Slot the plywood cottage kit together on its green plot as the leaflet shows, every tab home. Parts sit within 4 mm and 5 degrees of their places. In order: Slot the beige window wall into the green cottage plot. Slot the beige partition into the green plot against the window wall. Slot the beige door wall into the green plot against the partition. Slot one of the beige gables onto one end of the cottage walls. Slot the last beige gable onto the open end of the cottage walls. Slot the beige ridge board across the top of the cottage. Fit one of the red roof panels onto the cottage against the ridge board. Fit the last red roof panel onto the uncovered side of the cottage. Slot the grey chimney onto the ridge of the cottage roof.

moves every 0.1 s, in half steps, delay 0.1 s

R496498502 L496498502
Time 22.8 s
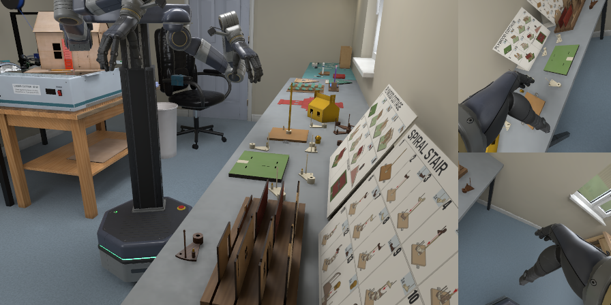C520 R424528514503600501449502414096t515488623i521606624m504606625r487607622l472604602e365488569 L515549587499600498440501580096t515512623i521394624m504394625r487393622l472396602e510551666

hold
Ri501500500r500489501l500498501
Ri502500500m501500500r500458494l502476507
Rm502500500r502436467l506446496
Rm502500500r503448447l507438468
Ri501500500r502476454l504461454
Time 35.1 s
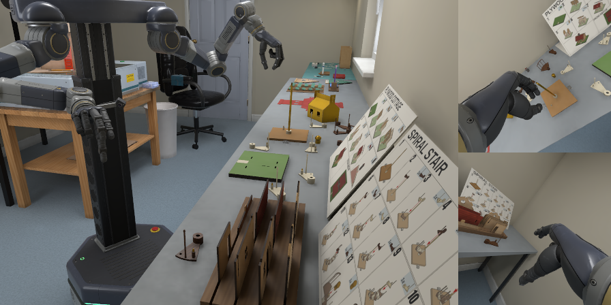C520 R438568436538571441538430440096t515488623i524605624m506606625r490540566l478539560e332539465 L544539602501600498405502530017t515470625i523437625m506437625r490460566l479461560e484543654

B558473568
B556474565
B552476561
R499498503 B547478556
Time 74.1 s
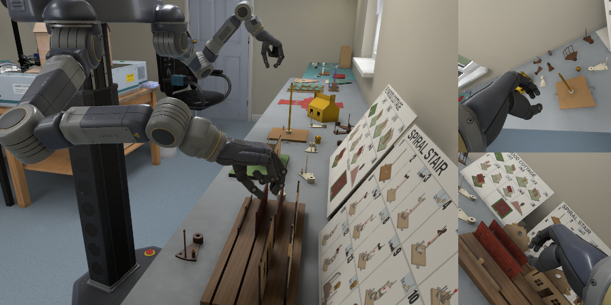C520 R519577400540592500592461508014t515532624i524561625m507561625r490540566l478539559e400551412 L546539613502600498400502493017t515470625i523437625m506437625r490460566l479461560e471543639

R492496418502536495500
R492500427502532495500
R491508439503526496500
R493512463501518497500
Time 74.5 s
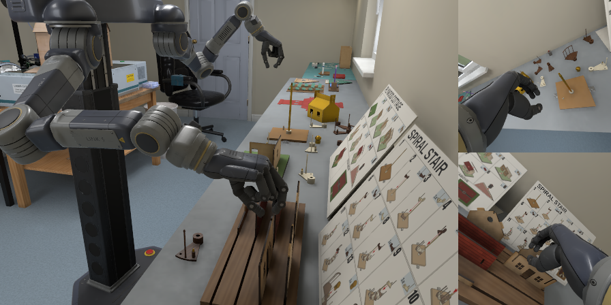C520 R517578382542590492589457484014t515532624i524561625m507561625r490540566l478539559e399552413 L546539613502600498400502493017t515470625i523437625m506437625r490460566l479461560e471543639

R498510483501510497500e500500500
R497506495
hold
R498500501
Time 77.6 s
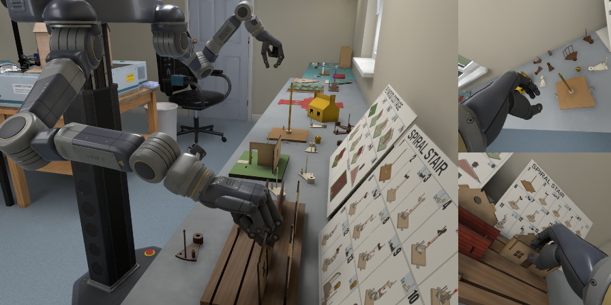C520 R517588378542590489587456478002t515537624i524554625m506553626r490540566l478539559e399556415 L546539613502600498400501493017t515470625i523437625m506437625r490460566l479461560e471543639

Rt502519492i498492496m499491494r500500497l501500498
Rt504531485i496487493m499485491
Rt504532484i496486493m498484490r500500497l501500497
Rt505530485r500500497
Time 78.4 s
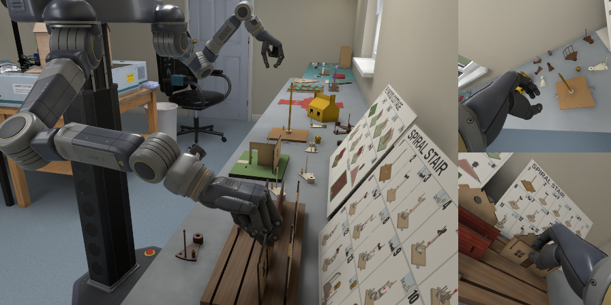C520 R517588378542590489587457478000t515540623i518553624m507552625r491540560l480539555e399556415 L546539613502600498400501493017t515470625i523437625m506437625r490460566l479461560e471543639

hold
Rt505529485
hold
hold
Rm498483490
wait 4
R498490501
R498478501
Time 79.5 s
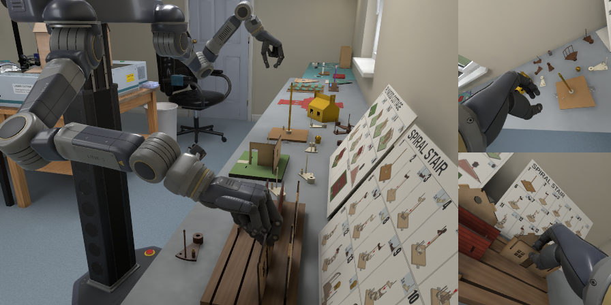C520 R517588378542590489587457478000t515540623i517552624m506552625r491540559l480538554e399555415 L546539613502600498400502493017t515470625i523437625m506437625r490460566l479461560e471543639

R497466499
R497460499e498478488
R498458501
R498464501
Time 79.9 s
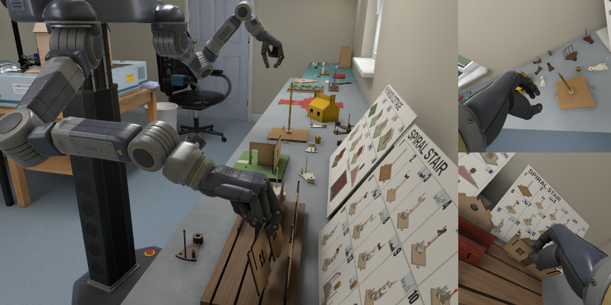C520 R517580378542590489587456478000t516540623i517552624m506551624r491540559l480538554e399551413 L546539613502600498400501493017t515470625i523437625m506437625r490460566l479461560e471543639

R498478501
hold
hold
hold
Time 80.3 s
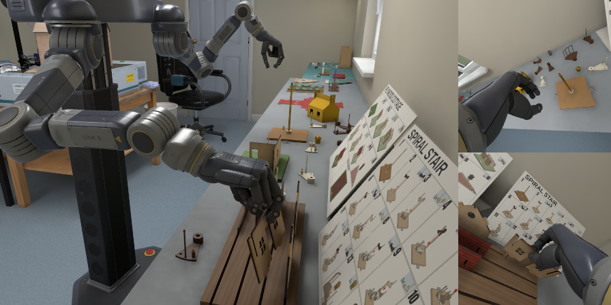C520 R517576378542590489587456478000t516540623i517552624m506551624r491540559l480538554e398550412 L546539613502600498400501493017t515470625i523437625m506437625r490460566l479461560e471543639

R490488510500500496500
R479474525498500492500
R466456542496498489500
R456440558497496486500e444514519
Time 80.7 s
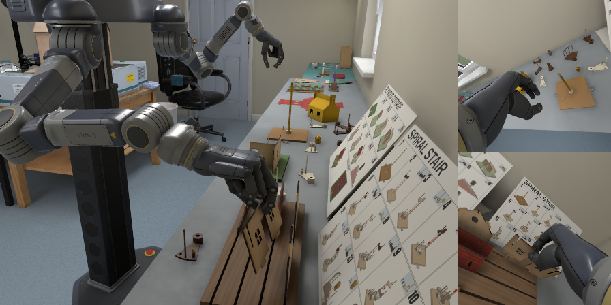C520 R513571383547587488585451479000t516540623i517552624m506551624r491540559l480538554e392553414 L546539613502600498400501493017t515470625i523437625m506437625r490460566l479461560e471543639

R451432565497496481500e441518525
R450432571497498481500e445524532
R453436573496498484500
R459442579497496486500
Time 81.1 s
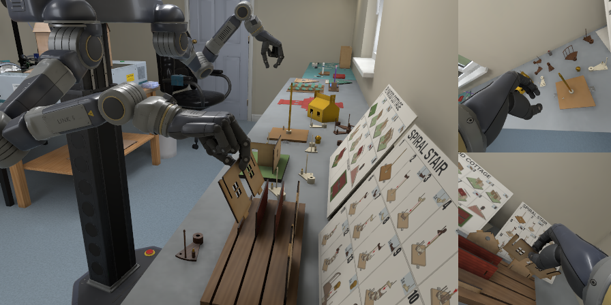C520 R503556399559580486578440483000t516540623i517552624m506551624r491540559l480538554e380558421 L546539613502600498400502493017t515470625i523437625m506437625r490460566l479461560e471543639

R471460589498496492500
R483478598499496498500
R491492605501496502500
R494498610502496504500e528538526
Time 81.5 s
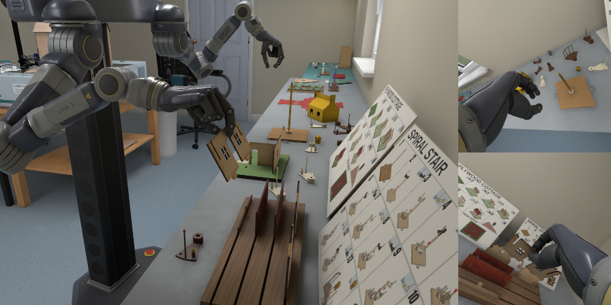C520 R499550420562578486576437485000t516540623i517552624m506551624r491540559l480538554e380566429 L546539613502600498400501493017t515470625i523437625m506437625r490460566l479461560e471543639

R495498612500498504500e538536523
R497498611500498504500e547534520
R497500611500496504500
R496500609501496506500
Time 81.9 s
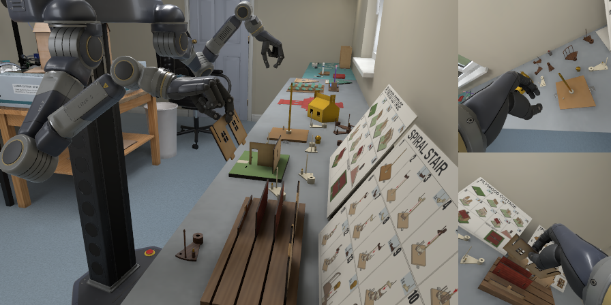C520 R499550445559580488578439487000t516540623i517552624m506551624r491540559l480538554e390574434 L546539613502600498400501493017t515470625i523437625m506437625r490460566l479461560e471543639

R496498609
R496498609500498504500e586514512
R495498608500498504500e596504509
R496498605500496504500e607496512
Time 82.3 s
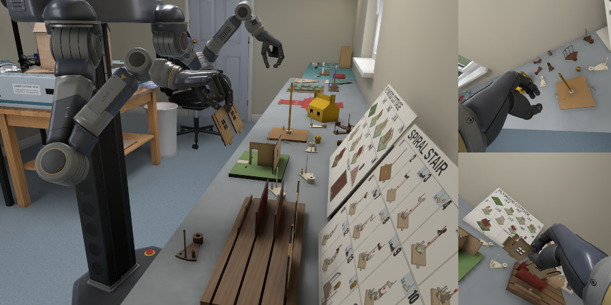C520 R499550470556582489581443487000t516540623i517552624m506551624r491540559l480538554e409578437 L546539613502600498400501493017t515470625i523437625m506437625r490460566l479461560e471543639

R495498603500496504500e620484512
R498500604500498504500e626478527
R501508602501498506500e615480547
R505518597501496511500e592482557
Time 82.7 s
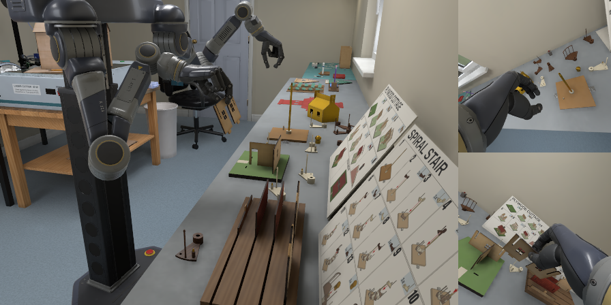C520 R499551493553584491583446488000t516540623i517552624m506551624r491540559l480538554e435574443 L546539613502600498400501493017t515470625i523437625m506437625r490460566l479461560e471543639

R517538582502496517500e560490551
R531562565503496521500e530500538
R542578552503496526500e515504528
R546584546505496529500e512502526
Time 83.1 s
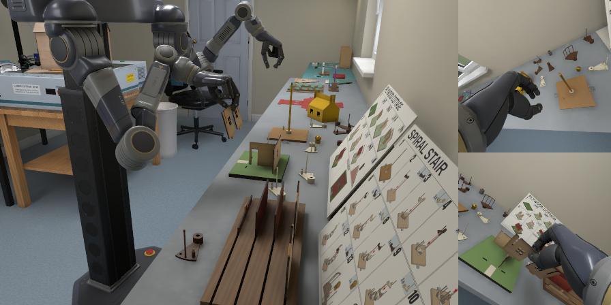C520 R506563508539592493591460489000t516540623i517552624m506551624r491540559l480538554e445573453 L546539613502600498400501493017t515470625i523437625m506437625r490460566l479461560e471543639

R545584541505496529500e513500525
R543580538505496525500e514498522
R538564527503498519500e513496516
R530544513501498511500
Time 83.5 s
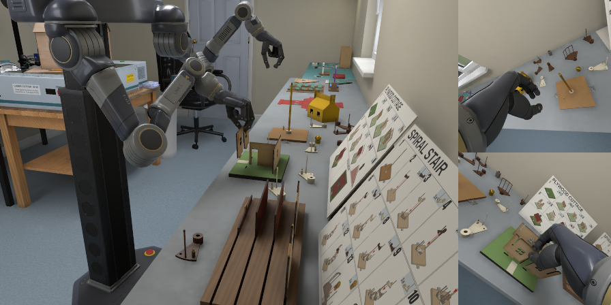C520 R515581516521598496597479490000t516540623i517552624m506551624r491540559l480538554e448572458 L546539613502600498400501493017t515470625i523437625m506437625r490460566l479461560e471543639

R518526504
R508514498
R503506496502500499500
hold
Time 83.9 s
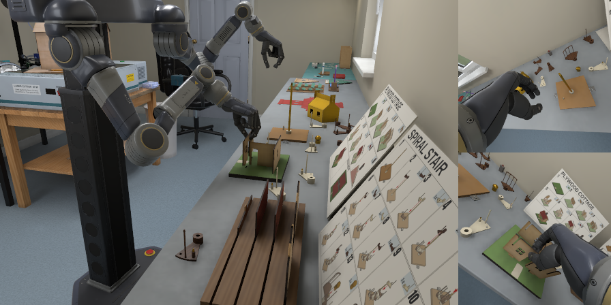C520 R518585517519598497598481491000t516540623i517552624m506551624r491540559l480538554e448573458 L546539613502600498400501493017t515470625i523437625m506437625r490460566l479461560e471543639

hold
R499500498
R501502497
R501502497
R499502498
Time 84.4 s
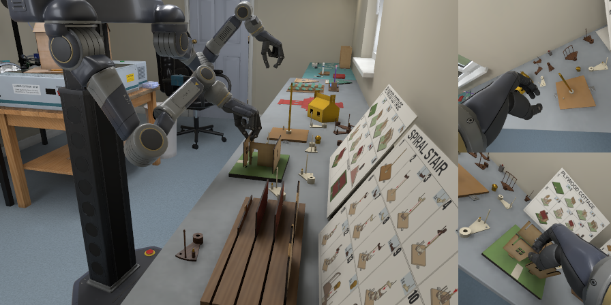C520 R519586516519598497598481490000t516540623i517552624m506551624r491540559l480538554e447573458 L546539613502600498400501493017t515470625i523437625m506437625r490460566l479461560e471543639

R497504499
R497506499
R497506499
R497506499
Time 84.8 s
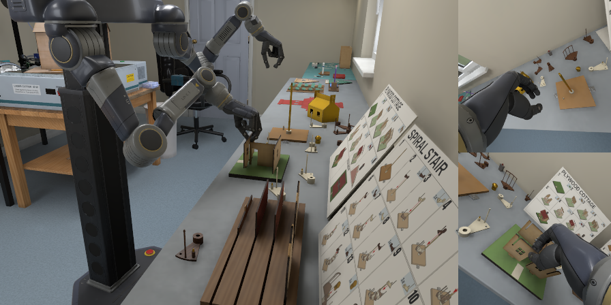C520 R519587516519598497598481490000t516540623i517552624m506551624r491540559l480538554e447573458 L546539613502600498400501493017t515470625i523437625m506437625r490460566l479461560e471543639

hold
R497502499
hold
hold
R497492499
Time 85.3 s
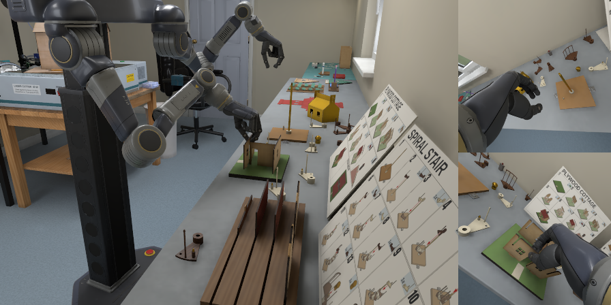C520 R519587516519598497598481490000t516540623i517552624m506551624r491540559l480538554e446574457 L546539613502600498400501493017t515470625i523437625m506437625r490460566l479461560e471543639

R497484499
R497484499
hold
hold
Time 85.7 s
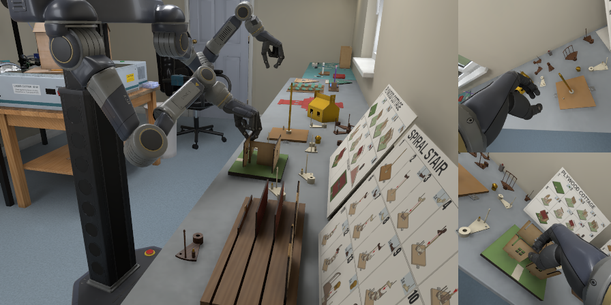C520 R519586516519598497598481491000t516540623i517552624m506551624r491540559l480538554e447573458 L546539613502600498400501493017t515470625i523437625m506437625r490460566l479461560e471543639

hold
R497492499
R497490499
R496490497501498497500
R496490497503496496500
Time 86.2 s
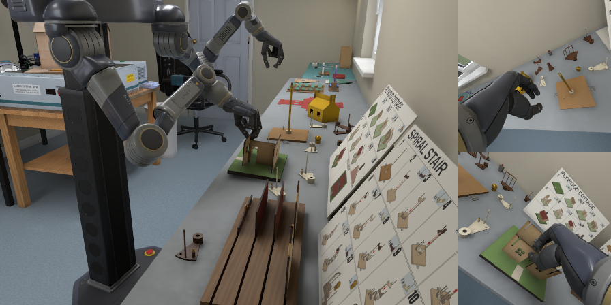C520 R519585516519598497598481491000t516540623i517552624m506551624r491540559l480538554e447573457 L546539613502600498400501493017t515470625i523437625m506437625r490460566l479461560e471543639

R495492498
hold
R497496499
hold
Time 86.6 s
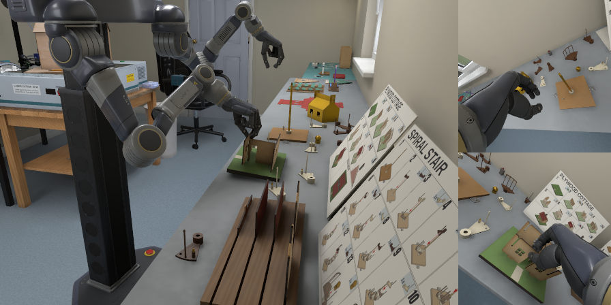C520 R519584516520598498598480492000t516540623i517552624m506551624r491540559l480538554e447573457 L546539613502600498400501493017t515470625i523437625m506437625r490460566l479461560e471543639

hold
hold
R496496497
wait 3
R496496500500500496500
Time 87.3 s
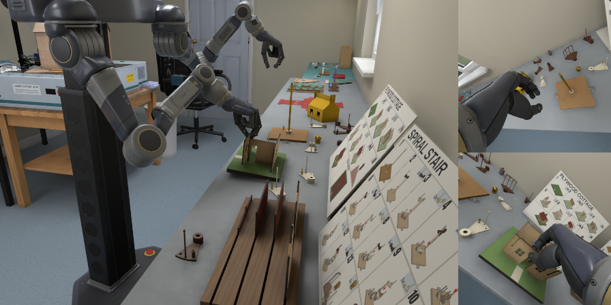C520 R518584516520598498598480492000t516540623i517552624m506551624r491540559l480538554e447573457 L546539613502600498400501493017t515470625i523437625m506437625r490460566l479461560e471543639

R496496500498500492500
R496496500
hold
R497500499
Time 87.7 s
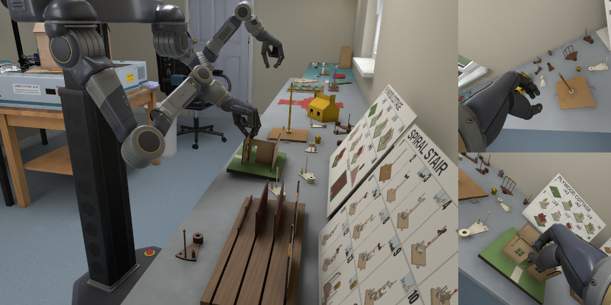C520 R518584516523597497597477492000t516540623i517552624m506551624r491540559l480538554e446574457 L546539613502600498400501493017t515470625i523437625m506437625r490460566l479461560e471543639

hold
R497502499
R497504499
R497504499
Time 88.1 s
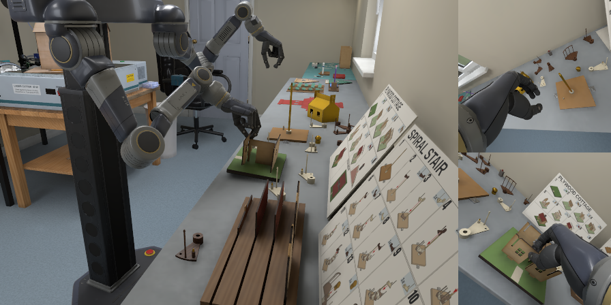C520 R518585516523597498597477492000t516540623i517552624m506551624r491540559l480538554e445574457 L546539613502600498400501493017t515470625i523437625m506437625r490460566l479461560e471543639

R498504496
hold
R497498499
hold
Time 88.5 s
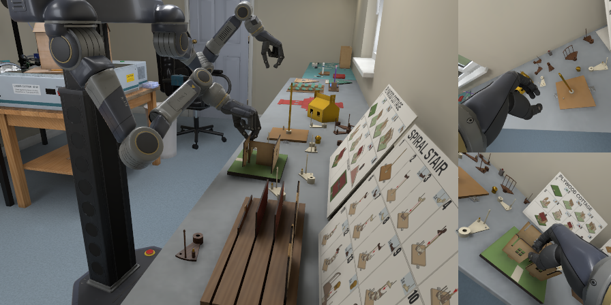C520 R518586516523597497597477492000t516540623i517552624m506551624r491540559l480538554e445575457 L546539613502600498400501493017t515470625i523437625m506437625r490460566l479461560e471543639

hold
R497504499
R497510499e495500496
R497514499e495502496
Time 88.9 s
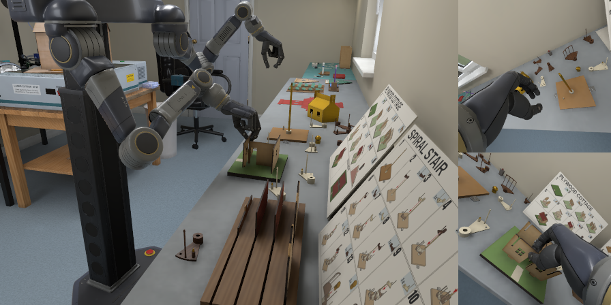C520 R518587516523597497597477492000t516540623i517552624m506551624r491540559l480538554e444575457 L546539613502600498400501493017t515470625i523437625m506437625r490460566l479461560e471543639

R497512499e495504498
R497510499e496504500
R497506499e497502499
hold
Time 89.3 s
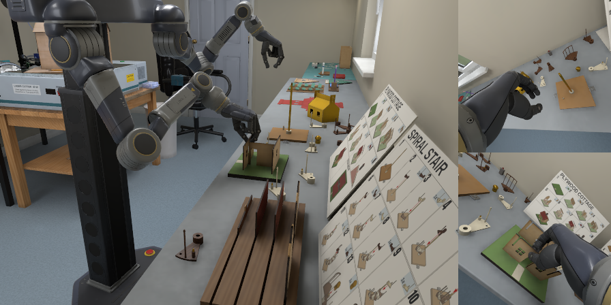C520 R518588516524597498597476492000t516540623i517552624m506551624r491540559l480538554e443575456 L546539613502600498400501493017t515470625i523437625m506437625r490460566l479461560e471543639

hold
R497508499
R497512499
R497516499
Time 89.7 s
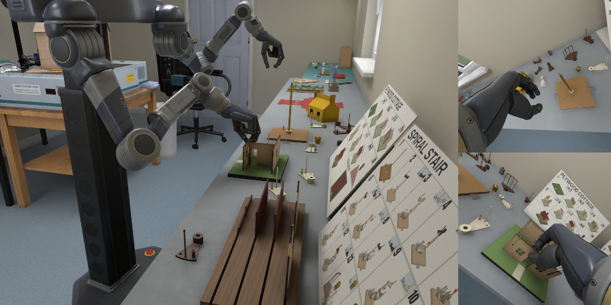C520 R518589516524597498597476492000t516540623i517552624m506551624r491540559l480538554e443576456 L546539613502600498400501493017t515470625i523437625m506437625r490460566l479461560e471543639

R497520499
hold
hold
Rt503522490i501489495m499488493l500500501
R497512499t501508497i500496498m500496498l499500500
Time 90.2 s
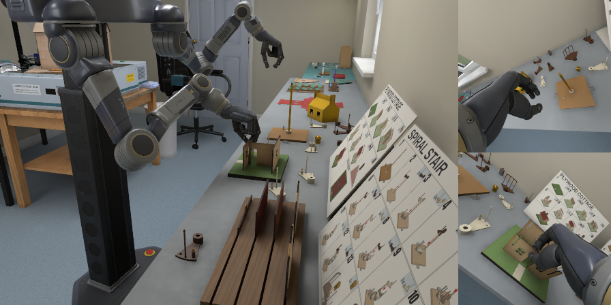C520 R518589516525597498597475492000t516540623i517552624m506551624r491540559l480538554e442576456 L546539613502600498400502493017t515470625i523437625m506437625r490460566l479461560e471543639

R499508498t500499500i500501500m501501500l501500500
R499506498t500497500i500501500m502502500l501500500
R497502499t500497500i500503500m501503500l501500500
R497498499t500497500i499504500m500504500
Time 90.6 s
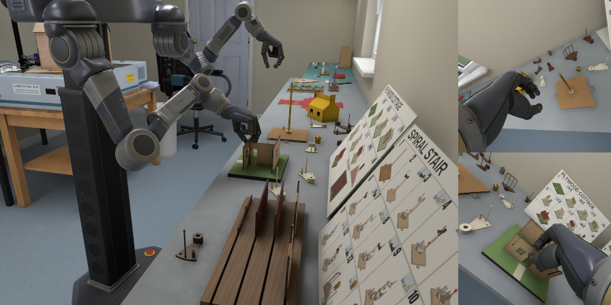C520 R518590516523597498597476492001t516538623i517554624m506553625r491540559l480538554e443576457 L546539613501600498400501493017t515470625i523437625m506437625r490460566l479461560e471543639

Rt499493501i501507501m500509500r500500503l500500502
R497494499t499493501i504507501r500500504
R497486499t499496501i504506501r500499503l499501504
R495476496i504503501m501502501r499500502l500500503
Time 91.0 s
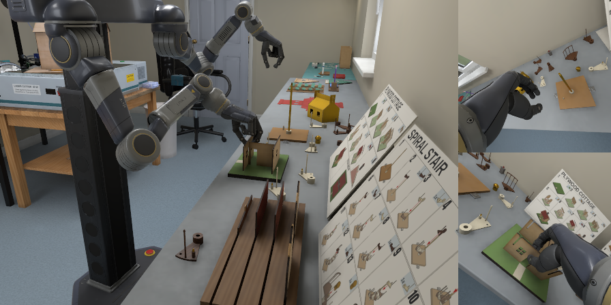C520 R518589516523597497597477492015t515531624i519561625m506562625r491540562l479538556e443575457 L546539613502600498400502493017t515470625i523437625m506437625r490460566l479461560e471543639

R490466482499502498500i503502500r499500502l500500503
R481458465
R469462439501502497500r500500502e471506468
R459470417501504497500t500499500e446516459
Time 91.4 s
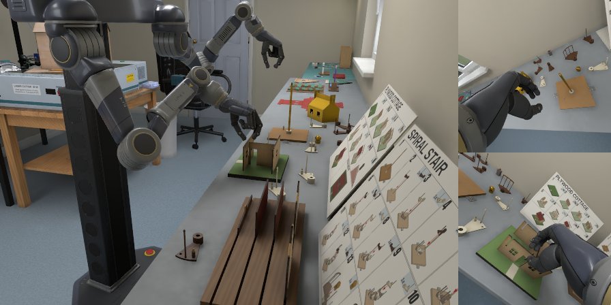C520 R516581511524597497597475491017t515531624i523563625m507563626r490539564l479539559e441576453 L546539613502600498400501493017t515470625i523437625m506437625r490460566l479461560e471543639

R455474406500504496500r500501502e428522464
R456476403500504496500e418522472
R466480400498504496500e420518478
R478484398498504496500e427512483
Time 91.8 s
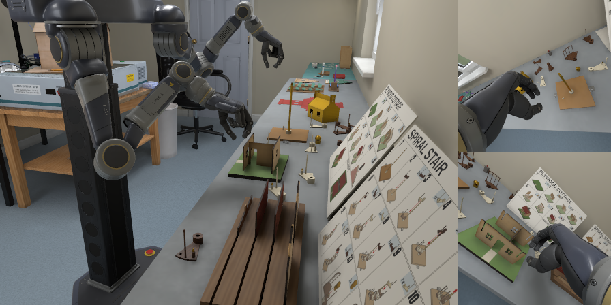C520 R507576490528596497595472488018t515530624i523563625m507563626r490540566l479539559e423580446 L546539613502600498400501493017t515470625i523437625m506437625r490460566l479461560e471543639

R497490394499504498500e440504483
R513494390499504498500e456496478
R519494389499504498500e467490473
R520494391501504497500e475488471
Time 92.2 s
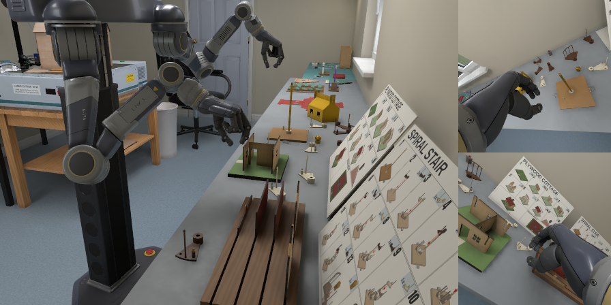C520 R507574466529596495594470486018t515530624i523563625m507563626r490540566l479539559e412580442 L546539613502600498400501493017t515470625i523437625m506437625r490460566l479461560e471543639

R520494391500504496500e480484468
R520494391
R520494391498504496500
R520494391500504496500
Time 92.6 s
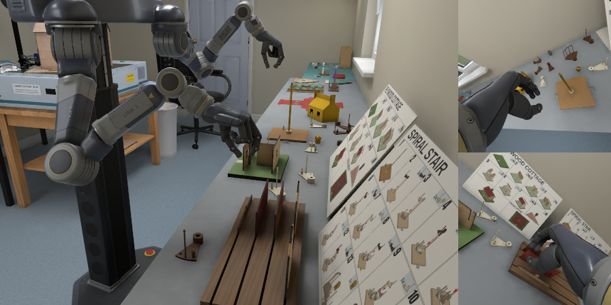C520 R512572442531595494594469484018t515530624i523563625m507563626r490540566l479539559e408576434 L546539613502600498400501493017t515470625i523437625m506437625r490460566l479461560e471543639

R521494393500504496500
R521494393e498468462
R520494391500504496500e501466461
R518494392
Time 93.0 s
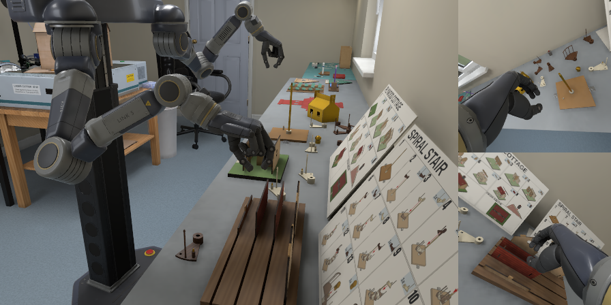C520 R517571418533594493592466482018t515530624i523563625m507563626r490540566l479539559e408569426 L546539613502600498400501493017t515470625i523437625m506437625r490460566l479461560e471543639

R519494394498504496500
R521494393498504496500
R521494393500504496500
R520494395
